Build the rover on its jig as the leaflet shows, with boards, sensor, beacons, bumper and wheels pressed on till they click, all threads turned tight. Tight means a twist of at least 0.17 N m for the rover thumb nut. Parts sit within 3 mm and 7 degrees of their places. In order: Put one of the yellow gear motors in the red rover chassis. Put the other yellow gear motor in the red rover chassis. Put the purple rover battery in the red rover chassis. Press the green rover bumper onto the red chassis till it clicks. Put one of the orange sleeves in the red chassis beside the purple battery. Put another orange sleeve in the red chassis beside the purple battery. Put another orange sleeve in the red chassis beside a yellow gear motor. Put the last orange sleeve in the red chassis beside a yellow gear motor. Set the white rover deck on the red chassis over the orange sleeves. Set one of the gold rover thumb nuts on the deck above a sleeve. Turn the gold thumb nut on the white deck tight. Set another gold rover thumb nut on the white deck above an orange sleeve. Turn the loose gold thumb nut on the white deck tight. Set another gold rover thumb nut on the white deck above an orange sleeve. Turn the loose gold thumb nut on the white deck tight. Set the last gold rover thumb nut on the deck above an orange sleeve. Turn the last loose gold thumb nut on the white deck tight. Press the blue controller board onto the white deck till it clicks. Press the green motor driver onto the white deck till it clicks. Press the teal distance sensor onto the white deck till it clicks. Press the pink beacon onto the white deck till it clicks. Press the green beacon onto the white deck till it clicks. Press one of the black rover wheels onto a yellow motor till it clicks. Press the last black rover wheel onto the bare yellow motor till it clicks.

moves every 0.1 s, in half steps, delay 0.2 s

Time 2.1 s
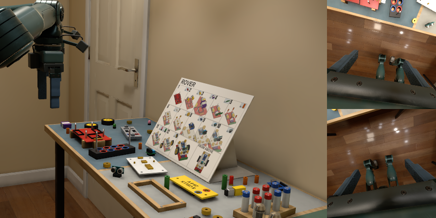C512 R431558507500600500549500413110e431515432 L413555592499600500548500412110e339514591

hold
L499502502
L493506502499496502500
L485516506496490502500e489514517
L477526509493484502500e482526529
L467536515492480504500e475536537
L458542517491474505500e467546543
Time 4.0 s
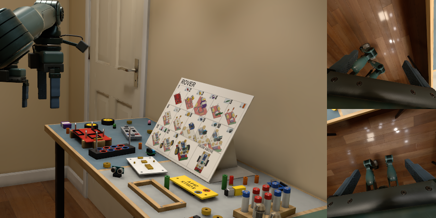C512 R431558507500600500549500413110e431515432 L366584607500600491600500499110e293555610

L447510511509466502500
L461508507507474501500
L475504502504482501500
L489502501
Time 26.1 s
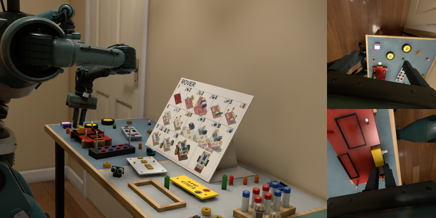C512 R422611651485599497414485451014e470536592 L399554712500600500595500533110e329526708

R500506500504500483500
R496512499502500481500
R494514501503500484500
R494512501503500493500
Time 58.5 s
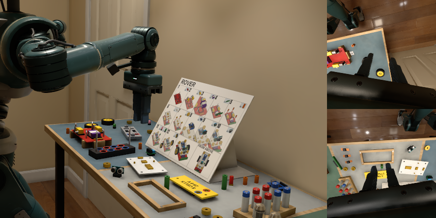C512 R489571521500600500437500577022e443531464 L390570706500600499492501600041e317527701

hold
hold
B505495500
B513487500
B522479500
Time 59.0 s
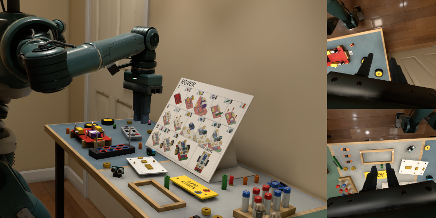C512 R489571521500600500437500577022e443531464 L390570706500600500491500600041e316528700

B527473500
B529472500
B526475501
B520481501
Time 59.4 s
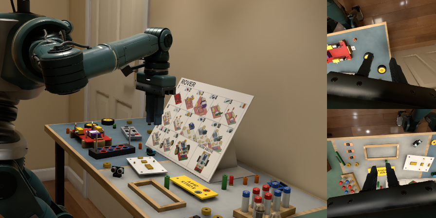C512 R500571518500600500437500577022e454531461 L401570703500600500491500600041e327528697

B511489500
hold
hold
hold
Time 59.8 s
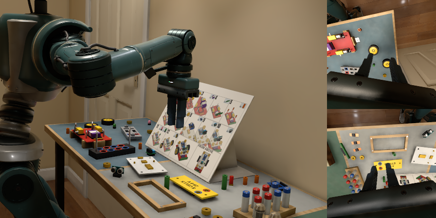C512 R513571515500600500436500577022e466531457 L413570700499600500491500600041e339527694

hold
hold
hold
hold
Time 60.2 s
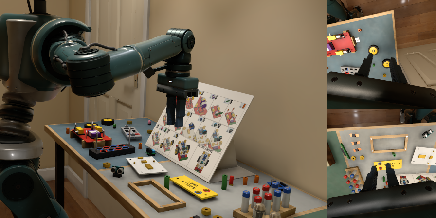C512 R512571515500600500436500577022e466531457 L412570700500600500491500600041e339527694

R513516477500476500538
R525534453500450500500
R536548434500430500500
R542554423500420500500
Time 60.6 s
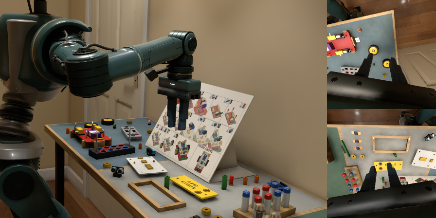C512 R514573512500600500428500569032e465531457 L412570700500600500491500600041e339527694

R545556418500414500500e481506495
R544558417500410500500e491504498
R547558417498410499500e496504499
R544558417498410499500
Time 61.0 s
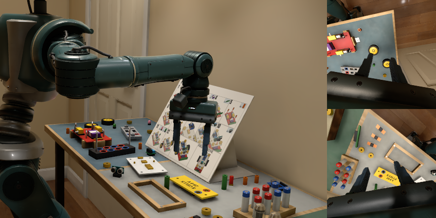C512 R523584496499600501401499517060e460532456 L412570700500600500491500600041e339528694

R544558420500412500500
R542562426500414500500
R535570441501430498500
R525576456500450497500
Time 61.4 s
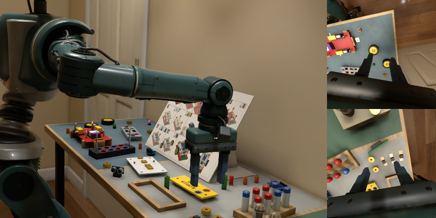C512 R532597478499600500412499453060e461532456 L412570700500600500491500600041e339527694

R514570476498474499500
R508556491498490499500
R503532497
hold
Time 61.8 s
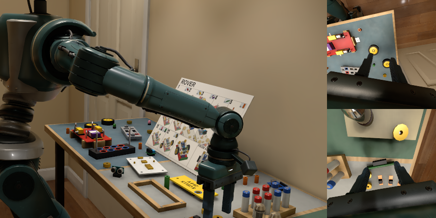C512 R537613470499600500430500429060e467531458 L412570700500600500491500600041e339527694

hold
hold
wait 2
R505518504500504500500
R511534506502508501500
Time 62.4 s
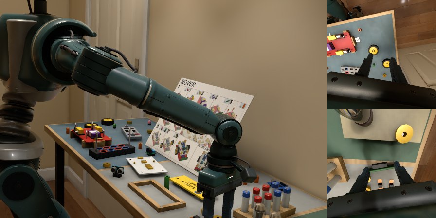C512 R537615469500600500430500428060e469530459 L412570700500600500491500600041e339527694

R510536503
R504526501500502500460
R498514499498500499460
R498504499500500500460
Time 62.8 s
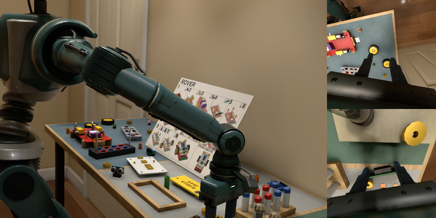C512 R539621470499600500428500431060e473530461 L412570700500600500491500600041e339527694

R500500500500500500460
R502500501500500500460
R500500500500500500490
R500500500500500500490
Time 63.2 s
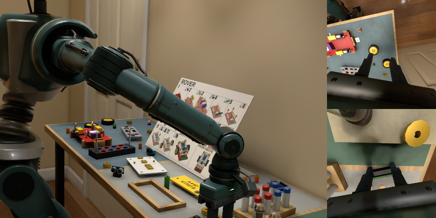C512 R539622470499600500428500431042e474530461 L412570700500600500491500600041e339527694

R500500500500500500490
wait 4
R494470511500494500500
R486442527500486500500e461504484
R470430556500472500500e452508479
R455432582502456501500
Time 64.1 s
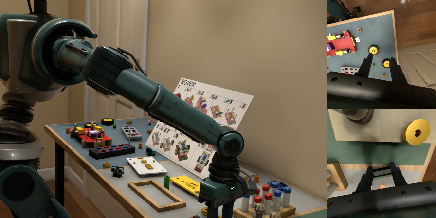C512 R538620471499600500429500430041e472530460 L413570700500600500491500600041e339527694

R446440598500446500500
R440454606499442502500
R438466612500440503500e497504500
R440470613502440501500
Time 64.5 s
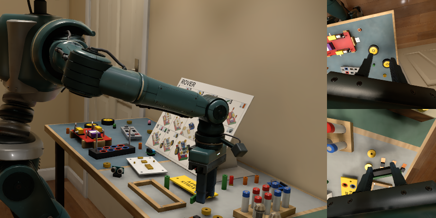C512 R530606487500600500453500412041e463531457 L412570700500600500491500600041e339528694

R441474617502442501500
R443478618500444503500
R446482621500448503500
R450484622502452501500
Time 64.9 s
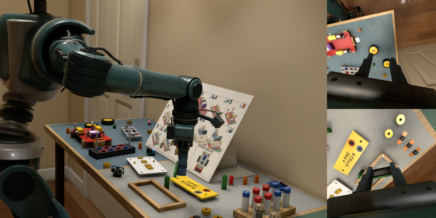C512 R517599511500600499495499400041e465531457 L412570700500600500491500600041e339527694

R452488623502458501500
R454492624502462501500
R458496625502464501500e611480598 Le500502500
R459498627502468501500e606480617
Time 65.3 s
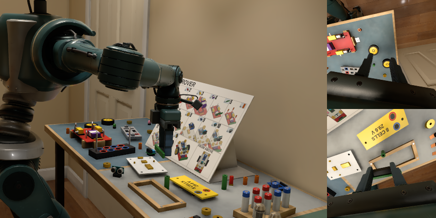C512 R505595537500600499530499405041e483529466 L412570700500600500491500600041e339527694

R458500625502466501500e593484629 Le499500502
R450502622502460501500e578492635
R443504618502452501500e562492646
R435506615502446501500
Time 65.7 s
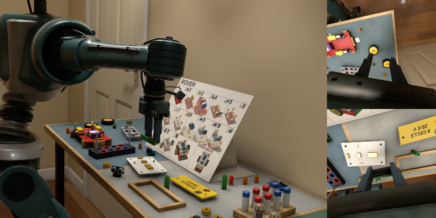C512 R495595567499600499557499418041e510525499 L412570700500600500491500600041e339528694

R429508610500438500500
R422510606500432500500
R416510601502424501500
R412512596502420501500
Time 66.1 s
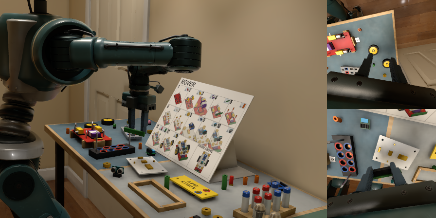C512 R482596588500600498583500444041e516525524 L412570700500600500491500600041e339527694

R409516594502420501500
R410520592500420500500
R417528587500424500500
R427536580502434501500
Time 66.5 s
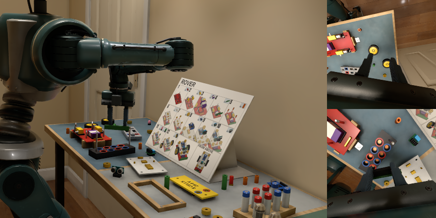C512 R463599609500600498600500498041e512528555 L412570700500600500491500600041e339527694

R450540562502454501500
R473538540501474498500
R489526520501488498500
hold
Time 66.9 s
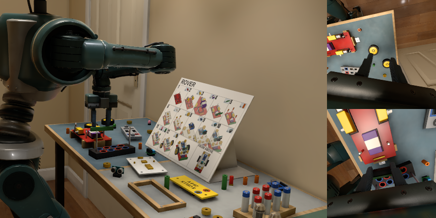C512 R448606626500600498590501544041e501533577 L412570700500600500491500600041e339527694

hold
hold
hold
R500504497502500501500
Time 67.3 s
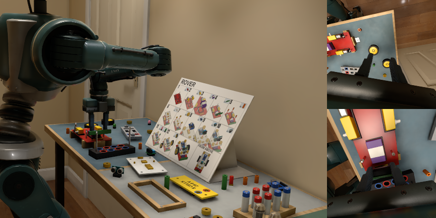C512 R446609628501600499587500549041e499535579 L412570700500600500491500600041e339527694

R498508496503500503500
R498514499503500503500
R500516500
R500514500
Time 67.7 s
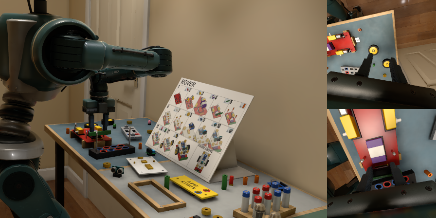C512 R446610628500600500587500549041e499536578 L412570700500600500491500600041e339527694

R500510500
R500510500
R500512500
R500514500
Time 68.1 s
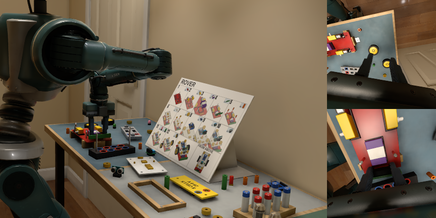C512 R446613628500600500587500549041e499537578 L412570700500600500491500600041e339527694

R500518500
R500520500
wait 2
R500512500
R500504500
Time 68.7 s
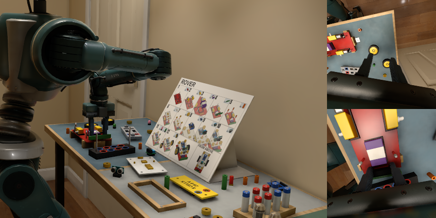C512 R446613628500600500587500549041e499538578 L412570700500600500491500600041e339527694

R500502500
hold
hold
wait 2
R500504500
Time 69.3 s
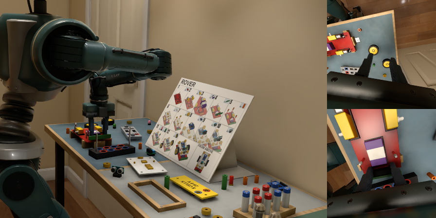C512 R446613628500600500587500549041e499538578 L412570700500600500491500600041e339528694

R500506500
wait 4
R501506498
hold
R500506497
R498506499
hold
R497506500
R499506502
hold
R500506503
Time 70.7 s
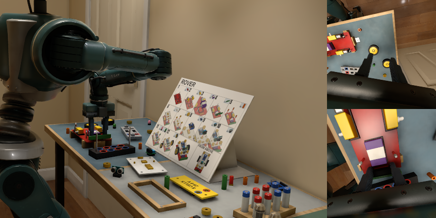C512 R446613628500600500587500549041e499538578 L412570700500600500491500600041e339527694

hold
R503506500
hold
R504506498
R505506497
R505506494
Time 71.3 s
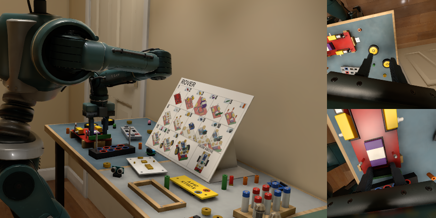C512 R446613628500600501587500549041e499538578 L412570700500600500491500600041e339527694

R503506493
R499506494
hold
R495508496
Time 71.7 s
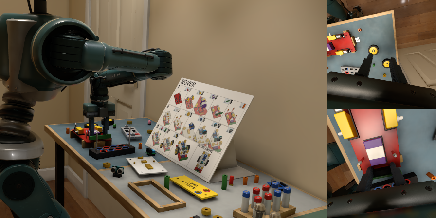C512 R446613628499600501587500549041e500538578 L412570700500600500491500600041e339527694

R493506497
R491506498
R494506501
R495506503
